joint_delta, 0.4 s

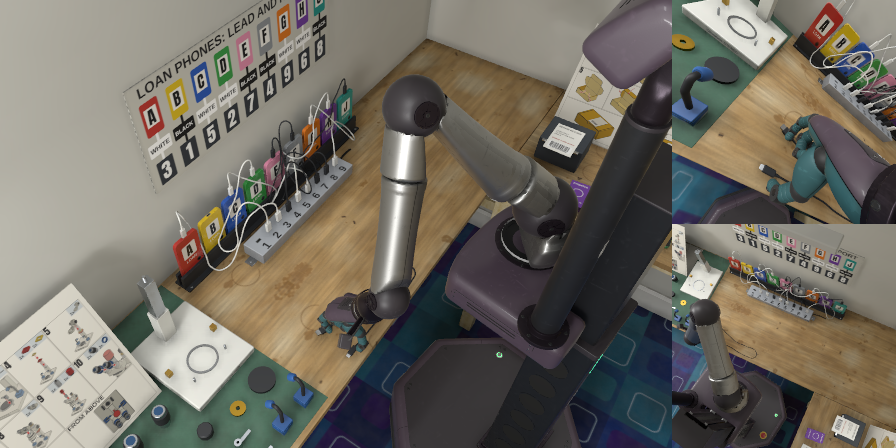R joints -43 49 29 123 80 -46 -31, 257 329 32, -12 -2 -99, 99 11 -12, 44, tips 15 6 120, 15 87 120, 6 43 74, -10 40 66, -22 39 60. Torso joints 685. Base. Camera -175 811 1168, 45 -47 -76, -72 -69 0

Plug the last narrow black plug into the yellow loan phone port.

R442501501542465419605476t502517486i502482487m500500500r500500500l500500500
